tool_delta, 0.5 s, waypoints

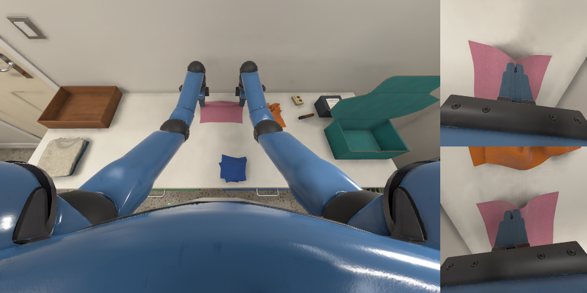R 126 650 612, 0 100 6, 0 6 -100, 2. L -104 650 611, 0 100 6, 0 -6 100, 2. Base. Head 0 63. Camera 722, 0 89 45, 100 0 0

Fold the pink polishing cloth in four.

R500511446507500500498 L500488447493501500498 B500500500
